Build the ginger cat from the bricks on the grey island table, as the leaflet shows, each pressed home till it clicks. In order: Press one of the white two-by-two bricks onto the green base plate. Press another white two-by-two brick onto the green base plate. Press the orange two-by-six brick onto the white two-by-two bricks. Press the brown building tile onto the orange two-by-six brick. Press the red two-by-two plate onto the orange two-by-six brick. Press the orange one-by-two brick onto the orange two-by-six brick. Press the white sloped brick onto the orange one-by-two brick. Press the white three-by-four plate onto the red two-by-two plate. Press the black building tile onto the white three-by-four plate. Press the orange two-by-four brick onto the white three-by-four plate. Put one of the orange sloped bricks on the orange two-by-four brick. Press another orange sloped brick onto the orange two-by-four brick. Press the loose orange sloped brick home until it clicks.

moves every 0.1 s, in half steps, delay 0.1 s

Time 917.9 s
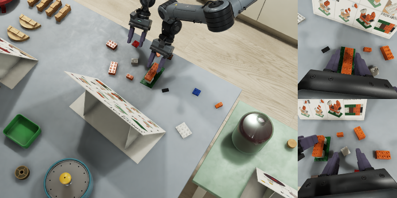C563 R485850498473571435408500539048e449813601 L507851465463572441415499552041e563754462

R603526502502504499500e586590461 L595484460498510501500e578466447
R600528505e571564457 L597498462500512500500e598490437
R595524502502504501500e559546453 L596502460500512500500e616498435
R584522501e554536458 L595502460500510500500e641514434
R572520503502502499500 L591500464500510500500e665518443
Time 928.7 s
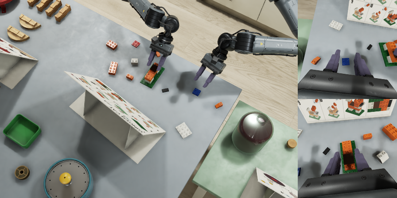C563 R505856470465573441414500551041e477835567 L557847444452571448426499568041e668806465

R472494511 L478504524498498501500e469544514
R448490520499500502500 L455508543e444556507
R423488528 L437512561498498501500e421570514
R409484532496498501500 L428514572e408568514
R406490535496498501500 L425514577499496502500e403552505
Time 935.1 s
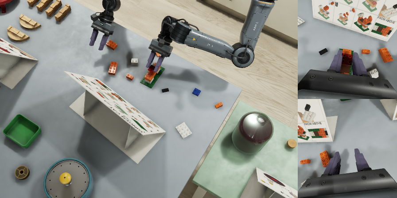C563 R437851494463567435413500550041e442792615 L503853466461565435414500551030e601827469

L484506474
L487506479
L491508486
L495512491
L499512496
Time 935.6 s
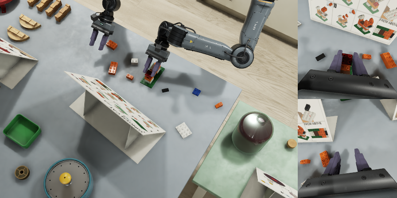C563 R437851494463567436413500550041e442792615 L499855460461565435414500551030e599821464

L500510500
L500508500
L500506500
L501510502502502499500
L501512502
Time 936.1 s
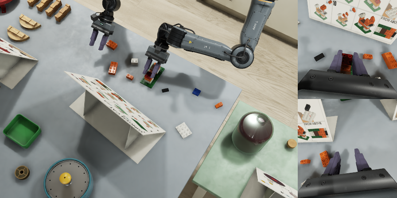C563 R437851494463567435413500550041e442792615 L499857460461565435414500551030e598819462

L501512504
L503512503501500498500
hold
hold
L501512504
L501514504
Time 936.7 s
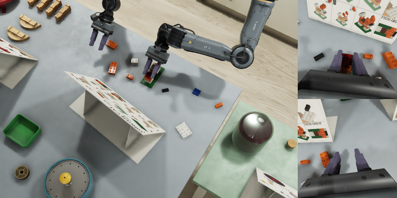C563 R436851494463567435413500550041e442792615 L499858460461565435414500552030e598819462

L504516505503502497500
L504518505
hold
L504520505
hold
hold
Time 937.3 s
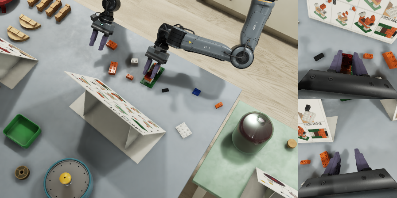C563 R436851494463567435413500550041e442792615 L499858460461565435414500552030e598819462

L501510502502502499500
L500502500500500500511
L500500500
hold
hold
hold
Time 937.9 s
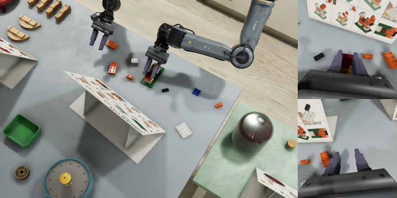C563 R437851494463567435413500550041e442792615 L499858460461565435414500552030e598819462

hold
L500498500
L500490500
R503502497500500500506 L499480498
R523506485 L506470492500502500500
